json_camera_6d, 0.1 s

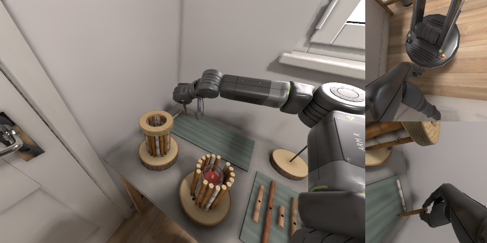R 5 -92 614, 11 16 98, -98 -17 13, 0, tips 15 35 124, 16 57 125, 7 44 68, -10 40 60, -21 41 55. L -341 505 349, -54 66 52, -84 -42 -33, 96, tips 15 12 123, 21 -106 124, 4 -106 125, -13 -107 122, -28 -104 102. Base. Head -24 32. Camera 1272, 7 -76 -65
{"right": {"position": [0.005, -0.092, 0.614], "rotation": [-0.191, 0.972, -0.134, -0.976, -0.173, 0.133], "gripper": 0.000, "thumb": [0.015, 0.035, 0.124], "index": [0.016, 0.057, 0.125], "middle": [0.007, 0.044, 0.068], "ring": [-0.010, 0.040, 0.060], "little": [-0.021, 0.041, 0.055]}, "left": {"position": [-0.341, 0.505, 0.349], "rotation": [0.002, 0.617, -0.787, -0.842, -0.423, -0.334], "gripper": 0.096, "thumb": [0.015, 0.012, 0.123], "index": [0.021, -0.106, 0.124], "middle": [0.004, -0.106, 0.125], "ring": [-0.013, -0.107, 0.122], "little": [-0.028, -0.104, 0.102]}, "base": [0.000, 0.000, 0.000], "head": [-0.423, 0.558]}

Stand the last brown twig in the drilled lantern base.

{"right": {"position": [0.023, -0.086, 0.580], "rotation": [-0.140, 0.962, -0.233, -0.989, -0.124, 0.081], "gripper": 0.000, "thumb": [0.016, 0.046, 0.120], "index": [0.018, 0.046, 0.121], "middle": [0.007, 0.044, 0.065], "ring": [-0.010, 0.041, 0.058], "little": [-0.021, 0.041, 0.053]}, "left": {"position": [-0.341, 0.506, 0.349], "rotation": [0.001, 0.617, -0.787, -0.843, -0.423, -0.334], "gripper": 0.096, "thumb": [0.015, 0.012, 0.123], "index": [0.021, -0.106, 0.124], "middle": [0.004, -0.106, 0.125], "ring": [-0.013, -0.107, 0.122], "little": [-0.028, -0.104, 0.102]}, "base": [0.000, 0.000, 0.000], "head": [-0.423, 0.558]}
